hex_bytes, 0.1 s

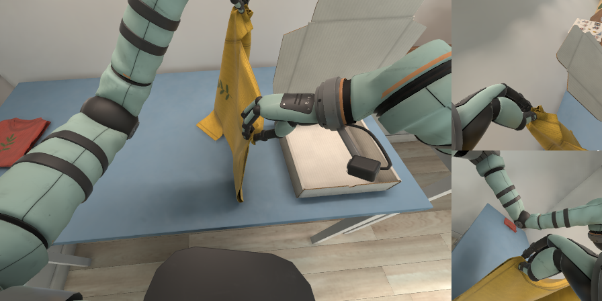R 49 270 210, -29 95 14, -87 -32 38, 0, tips 14 38 102, 19 51 105, 2 49 105. L 30 176 476, 17 92 35, -41 39 -83, 0, tips 15 -36 103, 18 -48 105, 7 -46 104. Base. Head 5 50. Camera 572, -1 83 55, 100 1 0

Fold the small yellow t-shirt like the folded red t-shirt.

80282A7407C77F2818FFF8008008008008008008008008008167B574783D80A7FCFFF800800800800800800800800800800800800800800
